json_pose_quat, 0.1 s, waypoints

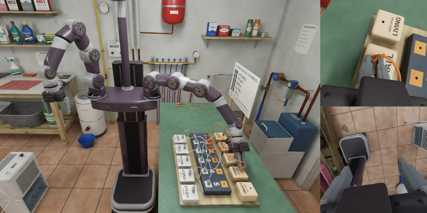R 285 -324 318, 0 0 -100, 0 -100 0, 94. L 454 675 90, 64 9 -76, 13 -99 0, 11. Base. Camera 1135 230 823, -88 1 -48, 0 100 1
{"right": {"position": [0.285, -0.324, 0.318], "rotation": [0.001, 1.000, 0.000, 0.001], "gripper": 0.094}, "left": {"position": [0.454, 0.675, 0.090], "rotation": [0.024, -0.936, -0.062, -0.346], "gripper": 0.011}, "base": [0.000, 0.000, 0.000]}

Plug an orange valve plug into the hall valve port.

{"right": {"position": [0.286, -0.323, 0.318]}, "left": {"position": [0.454, 0.675, 0.084], "rotation": [0.023, -0.937, -0.063, -0.343], "gripper": 0.000}, "base": [-0.001, 0.001, 0.000]}
